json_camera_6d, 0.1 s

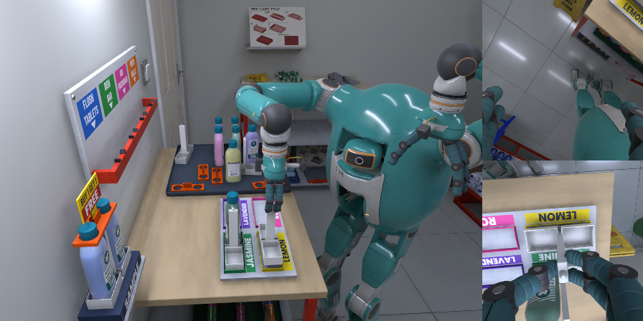R 79 116 846, -1 90 43, 4 43 -90, 5, tips 0 -11 144, 12 10 146, -12 11 146. L 403 26 712, 0 88 48, -58 -39 71, 126, tips 0 75 145, 12 -74 147, -12 -74 147. Base. Camera 676, 0 -88 -47
{"right": {"position": [0.079, 0.116, 0.846], "rotation": [0.999, -0.007, 0.040, 0.039, 0.428, -0.903], "gripper": 0.005, "thumb": [0.000, -0.011, 0.144], "index": [0.012, 0.010, 0.146], "middle": [-0.012, 0.011, 0.146]}, "left": {"position": [0.403, 0.026, 0.712], "rotation": [-0.812, 0.276, -0.514, -0.583, -0.387, 0.714], "gripper": 0.126, "thumb": [0.000, 0.075, 0.145], "index": [0.012, -0.074, 0.147], "middle": [-0.012, -0.074, 0.147]}, "base": [0.000, 0.000, 0.000]}

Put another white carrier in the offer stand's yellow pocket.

{"right": {"position": [0.079, 0.123, 0.850], "rotation": [0.999, -0.003, 0.041, 0.038, 0.430, -0.902], "gripper": 0.000, "thumb": [0.000, 0.001, 0.139], "index": [0.012, 0.000, 0.141], "middle": [-0.012, 0.001, 0.142]}, "left": {"position": [0.403, 0.026, 0.712], "rotation": [-0.812, 0.276, -0.514, -0.583, -0.387, 0.714], "gripper": 0.126, "thumb": [0.000, 0.075, 0.145], "index": [0.012, -0.074, 0.147], "middle": [-0.012, -0.074, 0.147]}, "base": [0.000, 0.000, 0.000]}
